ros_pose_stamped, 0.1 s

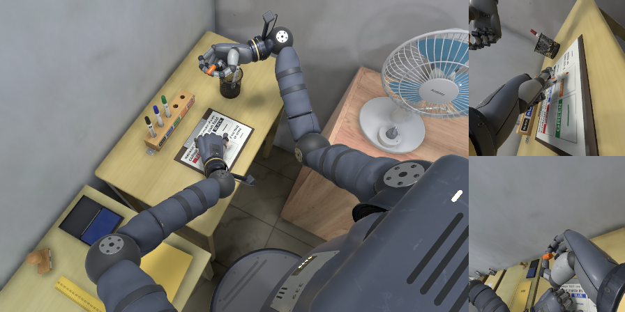R 597 -237 249, -19 97 -17, 98 18 -7, 2, tips 18 34 107, 18 57 109, 7 45 63, -10 43 56, -22 42 51. L 541 -162 14, 55 1 -84, -56 75 -36, 0, tips 61 -95 82, 22 -44 67, 4 -47 63, -13 -44 55, -29 -45 53. Base. Camera 192 112 869, 28 -34 -90, -72 -70 4
right_pose: {position: {x: 0.5965, y: -0.2368, z: 0.2489}, orientation: {x: -0.505, y: -0.574, z: -0.392, w: 0.511}}
right_gripper: {position: 0.0021}
right_thumb: {thumb_x: 0.0185, thumb_y: 0.0338, thumb_z: 0.1068}
right_index: {index_x: 0.0184, index_y: 0.0569, index_z: 0.1087}
right_middle: {middle_x: 0.0068, middle_y: 0.0449, middle_z: 0.0627}
right_ring: {ring_x: -0.0103, ring_y: 0.0429, ring_z: 0.0558}
right_little: {little_x: -0.0217, little_y: 0.0415, little_z: 0.0509}
left_pose: {position: {x: 0.5406, y: -0.1624, z: 0.0139}, orientation: {x: -0.343, y: 0.895, z: -0.097, w: 0.269}}
left_gripper: {position: 0.0000}
left_thumb: {thumb_x: 0.0614, thumb_y: -0.0952, thumb_z: 0.0823}
left_index: {index_x: 0.0221, index_y: -0.0440, index_z: 0.0673}
left_middle: {middle_x: 0.0045, middle_y: -0.0472, middle_z: 0.0629}
left_ring: {ring_x: -0.0127, ring_y: -0.0443, ring_z: 0.0551}
left_little: {little_x: -0.0291, little_y: -0.0451, little_z: 0.0525}
base: {forward: 0.0000, left: 0.0000, turn_left: 0.000}

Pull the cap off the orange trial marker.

right_pose: {position: {x: 0.5962, y: -0.2364, z: 0.2492}, orientation: {x: -0.505, y: -0.575, z: -0.392, w: 0.511}}
right_gripper: {position: 0.0000}
right_thumb: {thumb_x: 0.0200, thumb_y: 0.0446, thumb_z: 0.1028}
right_index: {index_x: 0.0210, index_y: 0.0452, index_z: 0.1014}
right_middle: {middle_x: 0.0067, middle_y: 0.0449, middle_z: 0.0626}
right_ring: {ring_x: -0.0107, ring_y: 0.0424, ring_z: 0.0562}
right_little: {little_x: -0.0213, little_y: 0.0415, little_z: 0.0510}
left_pose: {position: {x: 0.5379, y: -0.1538, z: 0.0107}, orientation: {x: -0.343, y: 0.895, z: -0.098, w: 0.268}}
left_thumb: {thumb_x: 0.0606, thumb_y: -0.0941, thumb_z: 0.0843}
left_index: {index_x: 0.0225, index_y: -0.0457, index_z: 0.0634}
left_middle: {middle_x: 0.0049, middle_y: -0.0500, middle_z: 0.0605}
left_ring: {ring_x: -0.0125, ring_y: -0.0454, ring_z: 0.0538}
left_little: {little_x: -0.0292, little_y: -0.0455, little_z: 0.0525}
